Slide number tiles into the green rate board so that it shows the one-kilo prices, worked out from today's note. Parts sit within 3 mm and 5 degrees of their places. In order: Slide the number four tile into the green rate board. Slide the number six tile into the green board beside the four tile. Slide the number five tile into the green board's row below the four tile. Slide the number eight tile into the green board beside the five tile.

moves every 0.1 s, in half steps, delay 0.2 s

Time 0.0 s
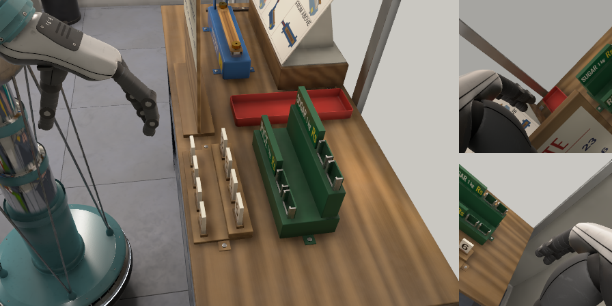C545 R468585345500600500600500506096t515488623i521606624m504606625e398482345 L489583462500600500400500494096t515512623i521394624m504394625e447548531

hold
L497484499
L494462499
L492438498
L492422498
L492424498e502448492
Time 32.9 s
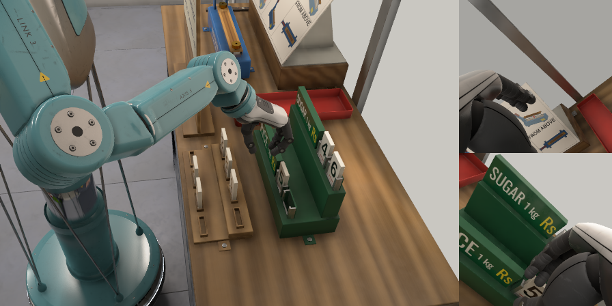C545 R525650403501600501599499515026t515527625i521567626m504568626e458590340 L513562476500600500403500476096t515512623i521394624m504394625e462534536

R461538522
R482526509
hold
hold
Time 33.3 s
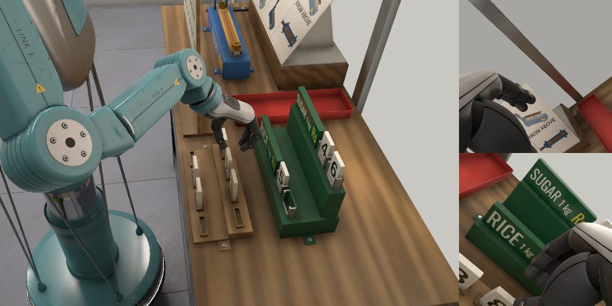C545 R512656411500600500599500516026t515527625i521567626m504568626e452596343 L513561476500600500403500476096t515512623i521394624m504394625e462533536

R500500500
R500504500t500504500i500495500m500496500
R500522500t500506500i500493500m500494500
R498540501i500492500m500494500
R498540501t500505499i500492499m500494499
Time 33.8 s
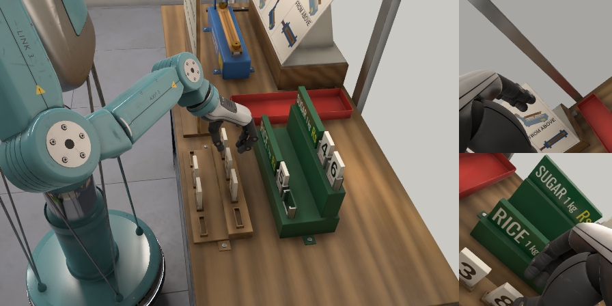C545 R511658411500600500599500516024t515528625i521566626m504567626e452597344 L513561476500600500403500476096t515512623i521394624m504394625e462533536

R500526500t500505499i500492499m500494499
R502514499t500505500i500493500m500494500
Rt500501500i500496500
Rt500498500i500500499m500495500
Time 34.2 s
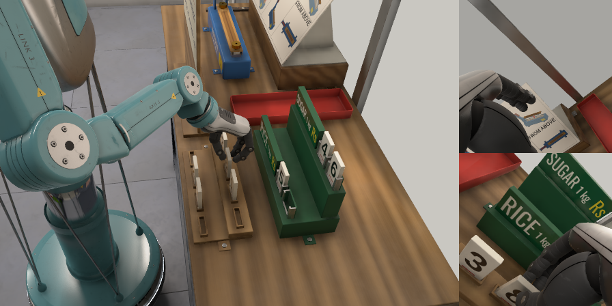C545 R511665411500600500599500516008t515534624i521556626m504559625e451599346 L513562476500600500403500476096t515512623i521394624m504394625e462533536

Rt500501500i500499499m500497500
Rt500508498i500493498m500499499
Rt501515496i499489497m500499498
Rt501517495i499487496m500497498
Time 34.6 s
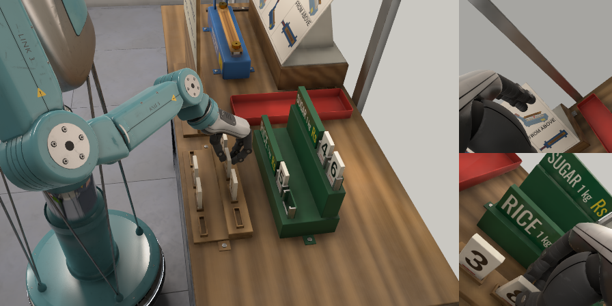C545 R511666411500600500599500516006t515533625i521554626m504554626e450599346 L513562476500600500403500476096t515512623i521394624m504394625e462533536

hold
Rm501496498
Rt502515495
R500498500i498487495
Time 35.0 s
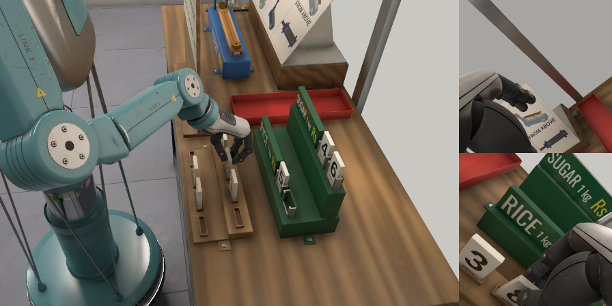C545 R511666411500600500599500516003t515535625i522553626m504555625e450599346 L513562476500600500403500476096t515512623i521394624m504394625e462533536

R498486501
R500468500e511486489
R505440496498502501500e519478484
R513416490494504500500
R525408477491504499500
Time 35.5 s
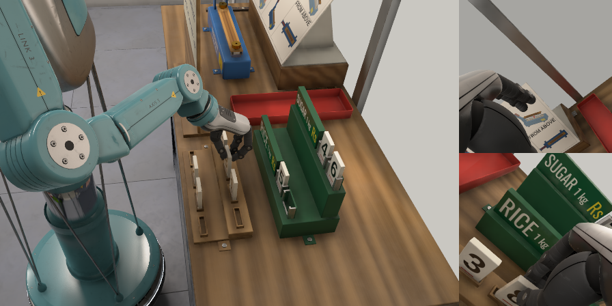C545 R511662411500600500599500516003t515535625i520553626m505554625e451598345 L513561476500600500403500476096t515512623i521394624m504394625e462533536

R538412465491504499500
R553426451491504499500
R564444440491502499500
R569468431494502500500
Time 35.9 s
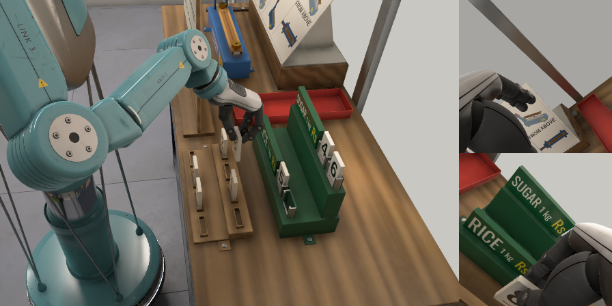C545 R516644406501600495599500513003t515535625i520553626m505554625e457592341 L513561476500600500403500476096t515512623i521394624m504394625e462534536

R573490430494504500500
R571518431493504499500
R563542438492504497500
R544556459495502498500e506508510
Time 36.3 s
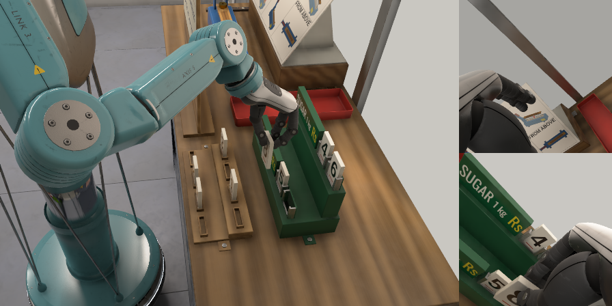C545 R531636392500599489599501511003t515535625i520553626m505554625e461585337 L513561476500600500403500476096t515512623i521394624m504394625e462534536

R522558478t503515495m500497499e503512514
R506538493e499510509
hold
R498502501
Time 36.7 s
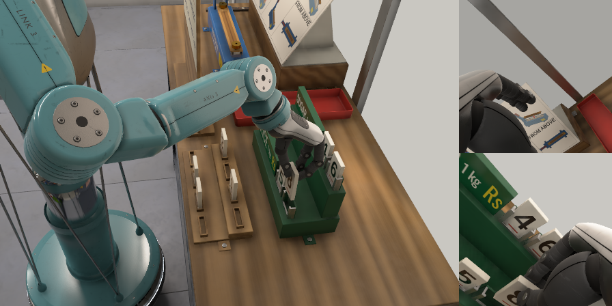C545 R541647383501599485600501509003t515535625i520553626m505555625e462586339 L513562476500600500403500476096t515512623i521394624m504394625e462534536

hold
R500502500499502498500
R500504500502508495500
R500506500505512491500
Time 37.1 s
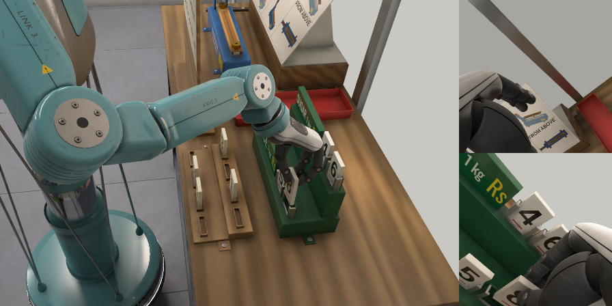C545 R541649383501599485600500509003t515535625i520553626m504555625e462586339 L513562476500600500403500476096t515512623i521394624m504394625e462534536

R500508500504510494500
R501510502501504497500
R503506501
R505504502
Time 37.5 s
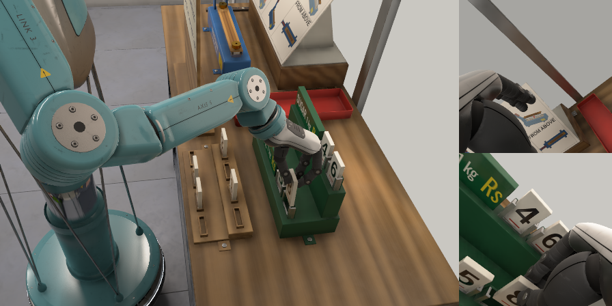C545 R541650382504599488600496503003t515535625i520553626m504555625e461588340 L513561476500600500403500476096t515512623i521394624m504394625e462534536

R504502505
R501500508500498500500
R499500507502492499500
R499502503504486500500
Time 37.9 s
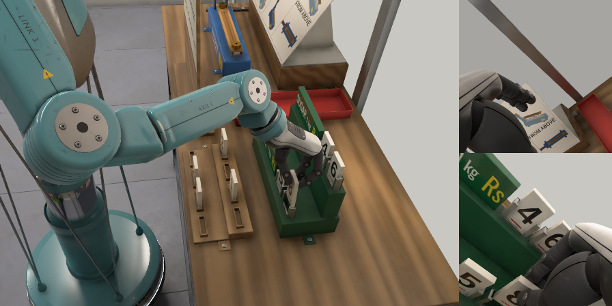C545 R541651383505599487600496502003t515535625i520553626m504555625e461589341 L513562476500600500403500476096t515512623i521394624m504394625e462534536

R500504494509490501500
R501506491512496502500
R501506491514500503500
R501508491514500503500
